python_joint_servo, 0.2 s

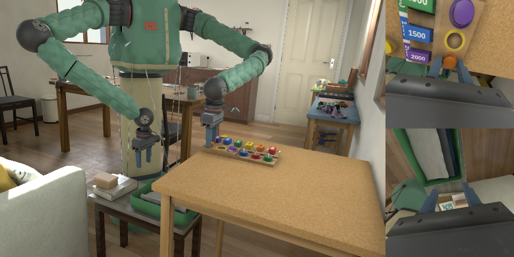R joints 72 45 -122 109 -123 54 45, 567 -224 641, 0 0 -100, 56 -83 0, 60. L joints 70 19 -93 81 72 -78 -81, 816 -36 796, 0 0 -100, 57 -82 0, 36. Torso joints 757. Base. Camera 1693 -609 1151, -84 47 -28, 47 88 5
right.servo_j([1.258, 0.784, -2.137, 1.903, -2.146, 0.942, 0.779])
right.gripper.move(0.060)
left.servo_j([1.219, 0.339, -1.615, 1.415, 1.253, -1.357, -1.420])
left.gripper.move(0.036)
torso.move(0.757)
base.move(0.000, 0.000, 0.000)

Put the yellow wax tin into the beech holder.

left.servo_j([1.221, 0.340, -1.614, 1.418, 1.254, -1.359, -1.419])
